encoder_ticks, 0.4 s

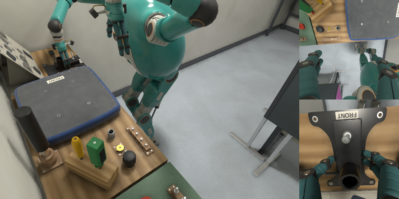R joints 85 72 -77 112 82 -74 -36, 453 -243 790, 0 -1 -100, -12 99 -1, 69, tips 0 -45 146, 12 42 147, -12 42 147. L joints 42 124 15 117 -43 104 -46, 297 324 1160, 0 0 -100, 0 -100 0, 126, tips 0 75 145, 12 -74 147, -12 -74 147. Torso joints 427. Base. Camera 535 989 1523, -37 -63 -68, -88 48 4
3017,2865,1167,3322,2976,1206,1639,69,0,-45,146,12,42,147,-12,42,147,2531,3460,2221,3381,1559,3227,1524,126,0,75,145,12,-74,147,-12,-74,147,427,0,0,2048

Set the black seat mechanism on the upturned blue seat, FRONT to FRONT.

3010,2859,1163,3316,2967,1214,1638,64,0,-47,146,12,33,147,-12,33,147,2531,3461,2222,3381,1559,3226,1524,126,0,75,145,12,-74,147,-12,-74,147,426,0,0,2048
